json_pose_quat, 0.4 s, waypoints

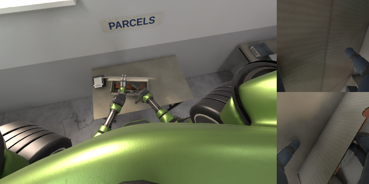R 407 -68 852, 48 30 -82, 70 43 57, 90, tips 0 -54 146, 12 54 146, -12 52 146. L 522 17 1029, 95 -31 0, 0 0 -100, 92, tips 0 52 146, 12 -56 146, -12 -57 146. Base. Head -12 69. Camera 83 -11 1814, 36 -7 -93, -20 -98 0
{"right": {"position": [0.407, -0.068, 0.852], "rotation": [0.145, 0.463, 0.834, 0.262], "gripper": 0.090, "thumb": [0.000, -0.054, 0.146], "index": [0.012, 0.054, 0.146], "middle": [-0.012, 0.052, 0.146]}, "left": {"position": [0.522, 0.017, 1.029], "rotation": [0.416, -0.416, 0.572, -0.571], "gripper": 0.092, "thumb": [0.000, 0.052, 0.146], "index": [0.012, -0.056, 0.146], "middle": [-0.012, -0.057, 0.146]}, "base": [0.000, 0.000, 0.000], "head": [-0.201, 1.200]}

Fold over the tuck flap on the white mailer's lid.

{"right": {"position": [0.406, -0.069, 0.851], "rotation": [0.144, 0.460, 0.836, 0.263], "gripper": 0.076, "index": [0.012, 0.046, 0.147], "middle": [-0.012, 0.052, 0.147]}, "left": {"position": [0.513, 0.020, 0.977], "rotation": [0.359, -0.466, 0.639, -0.495], "gripper": 0.073, "index": [0.012, -0.045, 0.148], "middle": [-0.012, -0.045, 0.147]}}
